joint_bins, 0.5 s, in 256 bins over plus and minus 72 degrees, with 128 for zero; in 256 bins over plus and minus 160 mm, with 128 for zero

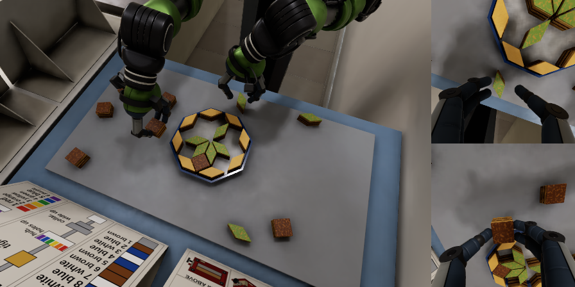R joints -12 8 102 -12 -72 -163, 569 -142 91, 0 -1 -100, -99 10 0, 33, tips 0 -26 146, 12 25 147, -12 25 146. L joints -24 -9 120 28 -82 137, 392 26 86, 1 0 -100, 34 -94 0, 38, tips 0 28 146, 12 -27 146, -12 -27 146. Torso joints 735. Base. Camera 783 116 587, -41 -17 -90, -39 92 0

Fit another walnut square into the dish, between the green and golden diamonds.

115 135 117 126 132 133 37 128 128 128 128 128 128 128 128 128 128 126 126 135 124 114 78 128 128 128 128 128 128 128 128 128 128 128 128 128
